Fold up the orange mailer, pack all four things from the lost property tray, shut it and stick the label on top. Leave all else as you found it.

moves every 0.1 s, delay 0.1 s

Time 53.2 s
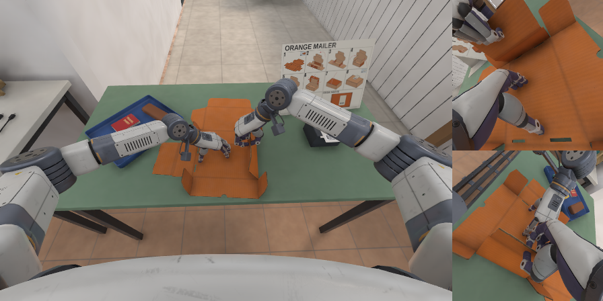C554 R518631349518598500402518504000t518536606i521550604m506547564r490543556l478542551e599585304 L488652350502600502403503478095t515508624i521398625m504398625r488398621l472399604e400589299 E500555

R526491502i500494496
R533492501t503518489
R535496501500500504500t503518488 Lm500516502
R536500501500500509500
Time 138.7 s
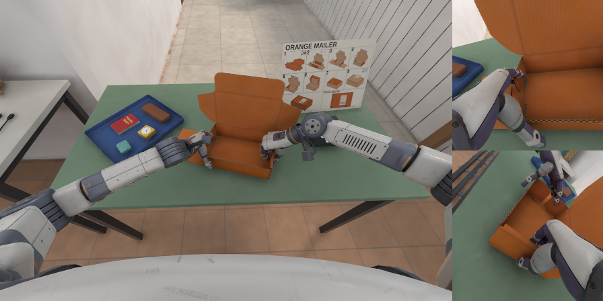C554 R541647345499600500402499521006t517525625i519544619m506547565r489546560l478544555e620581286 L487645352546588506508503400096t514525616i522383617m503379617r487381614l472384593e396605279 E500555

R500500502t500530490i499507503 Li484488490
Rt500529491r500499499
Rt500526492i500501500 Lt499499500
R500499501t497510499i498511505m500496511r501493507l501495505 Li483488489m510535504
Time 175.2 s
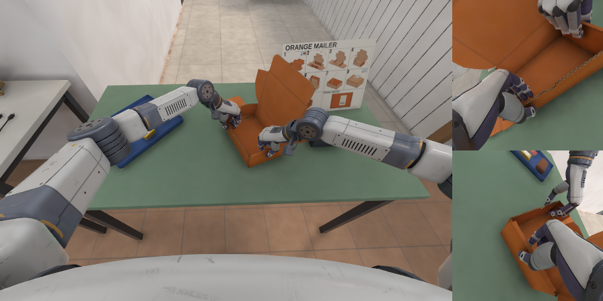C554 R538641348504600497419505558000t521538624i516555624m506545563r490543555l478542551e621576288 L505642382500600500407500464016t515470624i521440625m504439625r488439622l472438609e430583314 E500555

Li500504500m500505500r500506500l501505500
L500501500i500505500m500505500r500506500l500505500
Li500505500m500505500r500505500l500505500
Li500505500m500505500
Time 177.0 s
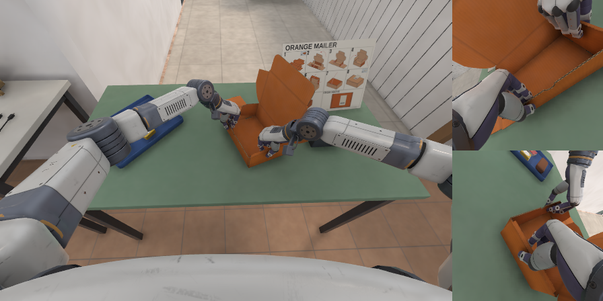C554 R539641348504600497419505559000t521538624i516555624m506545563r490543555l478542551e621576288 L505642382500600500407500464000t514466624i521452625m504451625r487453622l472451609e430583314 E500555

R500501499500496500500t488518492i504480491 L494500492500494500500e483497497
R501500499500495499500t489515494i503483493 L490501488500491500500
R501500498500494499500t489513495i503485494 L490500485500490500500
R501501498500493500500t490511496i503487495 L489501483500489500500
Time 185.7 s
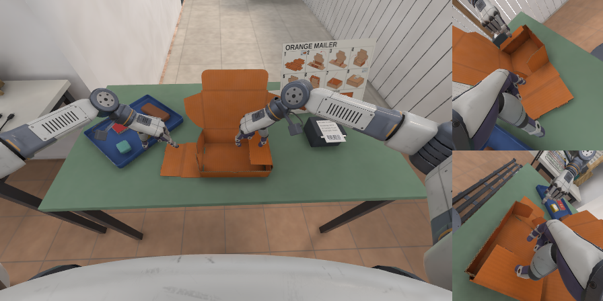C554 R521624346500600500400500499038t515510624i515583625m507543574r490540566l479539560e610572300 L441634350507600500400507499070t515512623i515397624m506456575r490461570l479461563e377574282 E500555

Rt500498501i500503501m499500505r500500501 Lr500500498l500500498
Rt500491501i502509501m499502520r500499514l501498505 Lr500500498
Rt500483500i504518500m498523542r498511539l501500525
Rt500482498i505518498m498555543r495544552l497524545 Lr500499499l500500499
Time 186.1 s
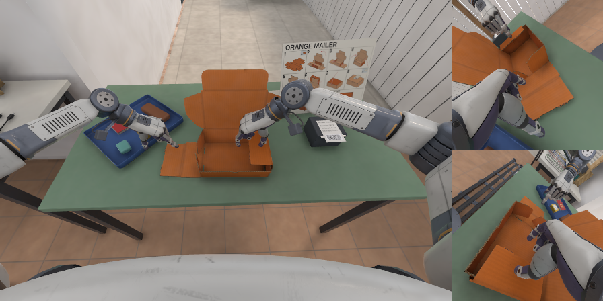C554 R521624346500600500400500499048t515504625i516590626m506544589r490538576l479537564e610572300 L441634350507600500400507499070t515512623i515397624m506456575r490461567l479461560e377574282 E500555

Rt500487498i504511498m499552527r496566537l492559537
Rm500533507r500548514l493561514
Rm500516500r502524499l497536497
Rr501509498l500512496
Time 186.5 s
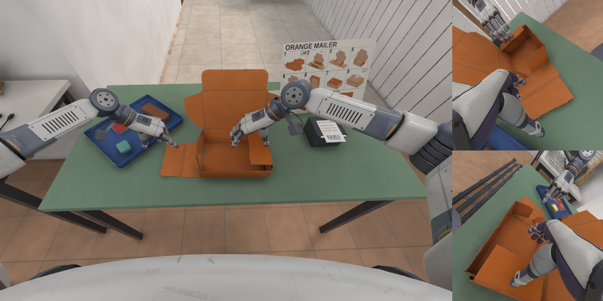C554 R521624346500600500400500499096t515488623i521605624m504598626r486598623l472590608e610572300 L441634350507600500400507499070t515512623i515397624m506456575r490460566l478461560e377574282 E500555

Rl500504498
Rl500503498
hold
hold
hold
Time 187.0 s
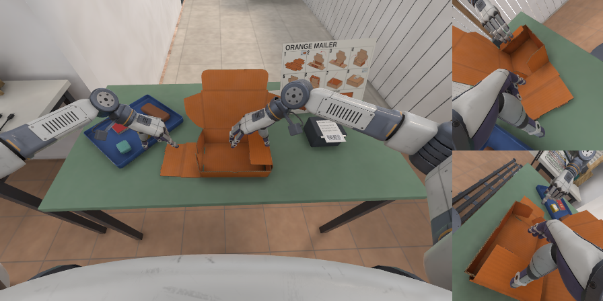C554 R521624346500600500400500499096t515488623i521605624m504606626r487607621l473601604e610572300 L441634350507600500400507499070t515512623i515397624m506456575r490460566l478461560e377574282 E500555

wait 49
Lt511493502i501494498m500500503
Lt541470500i503485494m499494524r500501512l501501503
Lt558440484i508471483m497457550r498484541l498496524
Lt544418464i510467475m498404531r493436550l489466543
Lt502416454i508478482m499401498r493403520l485427528
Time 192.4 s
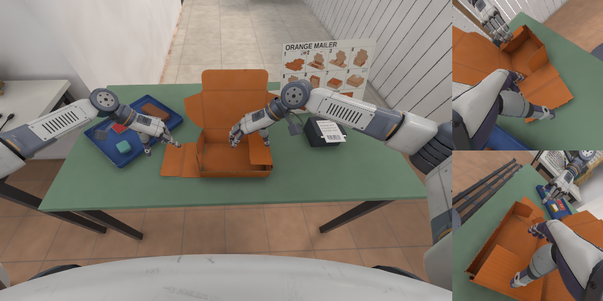C554 R521624346500600500400500499096t515488623i521605624m504606626r487607621l473601604e610572300 L441634350507600500400507499050t569468616i521375614m504432619r489454598l476461577e377574282 E500555

Lt482445468m500438476r495416487l484427502
Lt482477487i501495495m501489492r500467485l489457485
Lt490494499i498501501m500504503r500493494
Lt495509507i492528520m500533517r501517511l499499498
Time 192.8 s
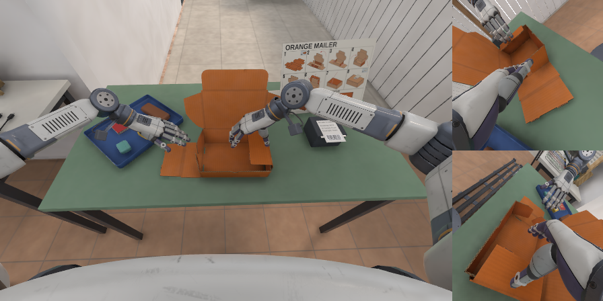C554 R521624346500600500400500499096t515488623i521605624m504606626r487607621l473601604e610572300 L441634350507600500400507499028t561400577i526360601m504353608r483362605l461383591e377574282 E500555

Lt490523512i490563527m500580506r503557514l503530514
Lt481537509i494579517m502591473r506590485l512568502
Lt470544497i499558502m502562455r506573452l516571472
Lt475532494i501527496m502522463r504534451l509542460
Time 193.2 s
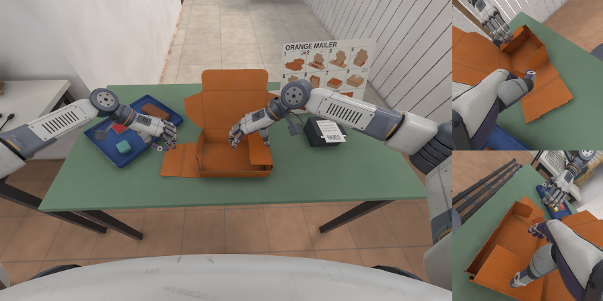C554 R521624346500600500400500499096t515488623i521605624m504606626r487607621l473601604e610572300 L441634350507600500400507499000t543428589i516436628m505447601r488444605l471437600e377574282 E500555

Lt484520494i501508498l506511473
Lt493505497m500501494r500500493l503501492
Lt497502498m500500497r500500498l501500495
Lt499501498r500500499
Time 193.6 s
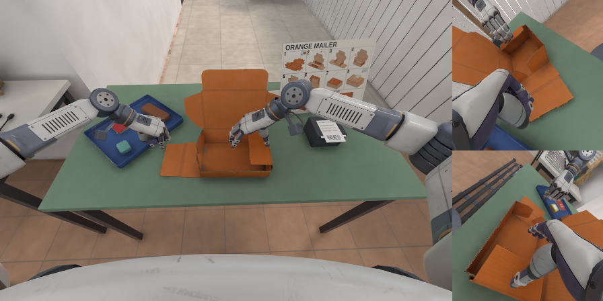C554 R521624346500600500400500499096t515488623i521605624m504606626r487607621l473601604e610572300 L441634350507600500400507499000t523455582i517451625m506457576r490460567l478462564e377574282 E500555

R502500500500500501500t500502501i500498501m500498500r500497500l499502499 L505497500501498499500
R509501503500500503500 L520489499501494497500t499500499l500500499
R517501505500500505500t500505501i500495501m500496500r500495500l499500500 L535481498501489494500t499500500
R522502506500500506500t500503501i500499500m500499500 L544476497501486493500t499500500
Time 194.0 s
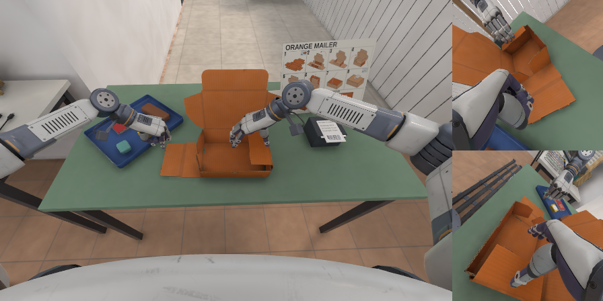C554 R523624346498600500400498499096t515489624i521603625m504604625r487604621l472601604e613573298 L446632350510600501401510494000t522456581i517452625m506457575r490460566l478461560e377574282 E500555

R522502505500499506500t500510503i500496501m500497500r500495500l500498501 L545477497501485493500e499495501
R521502506500499506500t500504500i500501499m500495500 L546481498501484493500
R521502506500499506500r500495500l500497501 L548487499501484494500
R521503506499500506500t500500499m500495500 L552496500501483497500
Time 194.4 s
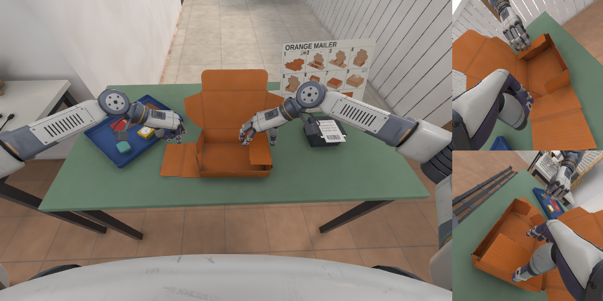C554 R531625349490599500401490498085t515498625i521595627m504599625r487598621l472597606e617575293 L463624349518598505405518474000t521456581i517452625m506457575r490460566l478461560e378573284 E500555

R519504506499500507500t500503500i500497498m500495500r500495500l500497501 L555501501501482499500
R514506504500500509500t500505500m500495500r500496500 L557506501500481499500
R508508502500500512500i500495498m500495500r500494500l499499500 L557508501500481499500
R503511501500500513500t500504500i500499499m500495500l499501500 L553511501500482499500
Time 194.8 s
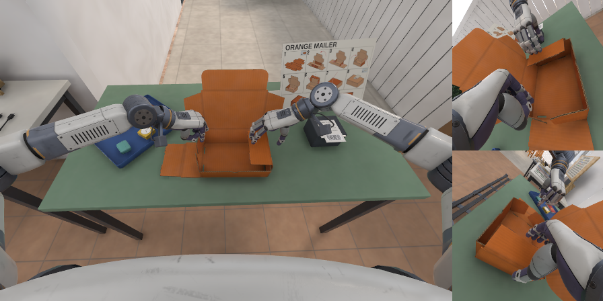C554 R537627350479598500402479498077t515501625i521592626m504593625r487593621l473590609e619578289 L484624350518598510414520453000t521456581i517452625m506457575r490460566l478461560e387576293 E500555

R501512501500500514500t500504500i500495500m500495500r500495500l499499500 L546516501501484499500
R501512501500500515500t500504500m500495500e499516491 L531527501501489500500
R501511500500500513500t500504500 L518537501500493500500
R500507500500500508500t500503500i500498500m500499500 L509544501500495500500
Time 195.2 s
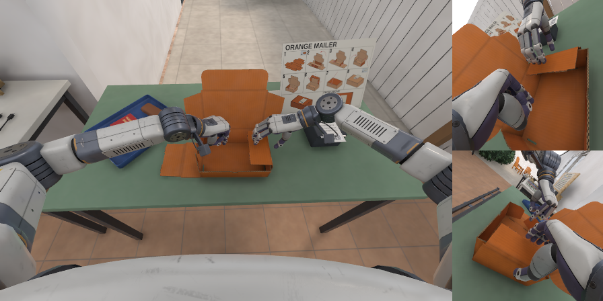C554 R537631351461592499408461498066t515505625i521587625m504587625r487587621l472588609e618584286 L500632350516598513424521439000t521456581i517452625m506457575r490460566l478461560e398588297 E500555

Rt499500500 L506544500
R499500500t500504500i500498500m500498500 L503537499
Rt500501500i501500500m500499500 L502530500
L501524500
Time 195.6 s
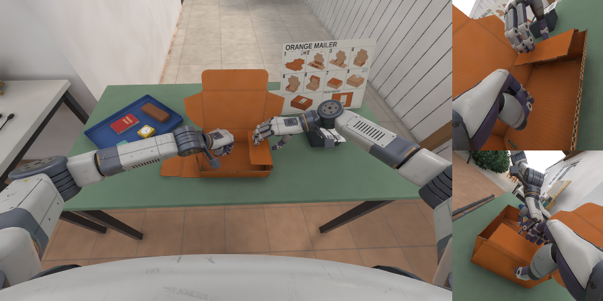C554 R537632350457590499410457498062t515508625i521585625m504585625r487587621l472588609e618586285 L502647351516598514426521436000t521456581i517452625m506457575r490460566l478461560e402596294 E500555

Ri500501500m500501500 L500520500
L499512500
L499507499500499501500
Li499498501
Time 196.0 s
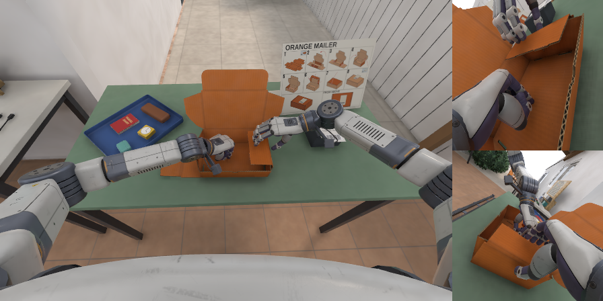C554 R537632351457590499410457498062t515508625i521586625m504586625r487587621l472588609e618586286 L503652351517598515426522436000t521456581i518453624m506457575r490460566l478461560e403598294 E500555

hold
hold
hold
R499504501500500502500t500501500r500497500l500497500 Li499497501
R498508501t500505500i500497500m500498500r500494500l500494500
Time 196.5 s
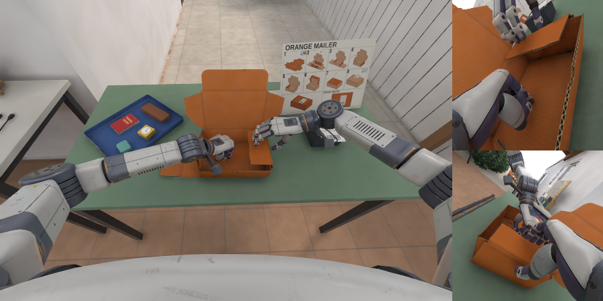C554 R537632351457590499410457498063t515508625i521586625m504586625r487587621l472588609e618586286 L503652351516598515426522436000t521456580i517454624m506457575r490460566l478461560e403598293 E500555

R498511501499500502500t500504500i500495500m500495500r500495500 Li499497501
R498511501t500504500i500495500m500495500r500495500l500496500
R497511501500500495500t500504500i500495500m500495500r500496500 Li499497501
R496510501500500487500i500495500m500495500r500495500l500496500 Li499496501
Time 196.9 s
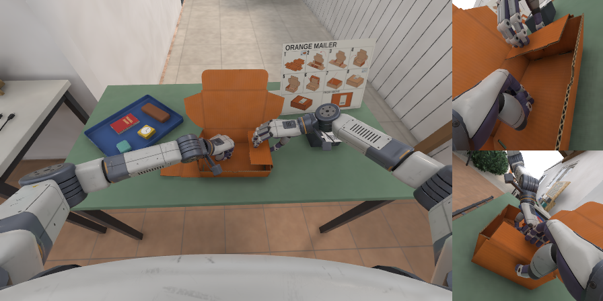C554 R536636351455589499411455498054t515512625i521581625m504582625r488580621l472581609e617588286 L503652351516598515426522436000t521456580i517453624m506457575r490460566l478461560e403598293 E500555

R496510501500500482500t500498500i500495500m500495500
R498512501500500482500t500504500i500498500m500499500r500497500l500497500
R500514501500500483500t500506500i500498500m500499500 Li499495501
R502516501500501484500t500507499e496489511
